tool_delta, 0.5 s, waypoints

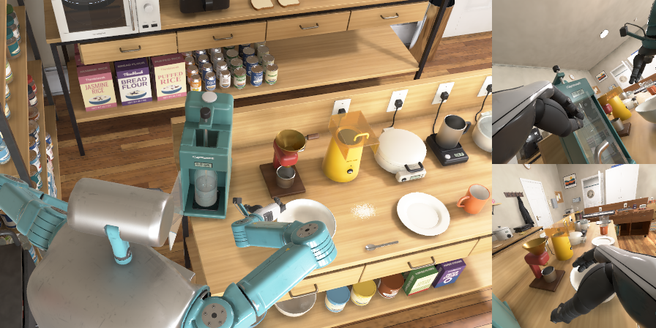R 119 1399 1044, -20 62 76, 97 0 25, 87, tips 15 -4 124, 21 98 126, 4 98 126. L -196 1411 1050, 71 57 41, -35 79 -50, 0, tips 14 -41 123, 21 -50 125, 5 -50 125. Camera 1650, 4 75 66, 100 -5 0

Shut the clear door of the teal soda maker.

R500500500500500500499t500500500i500500500m500500500 L548470559507476482501t501497500i499502499m500501500
